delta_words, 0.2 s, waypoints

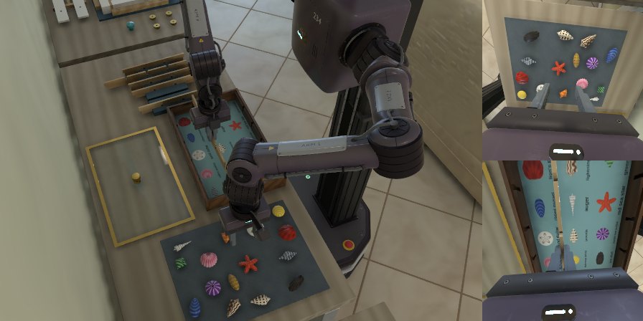R -86 1114 974, 0 100 0, 93 0 37, 5. L 11 1036 580, 0 100 0, -93 0 -37, 50. Base. Camera 1198, 0 79 62, 100 0 0

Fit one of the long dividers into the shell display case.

R left 1 down 1 away 2 close 5 L up 1 away 2 B500500500
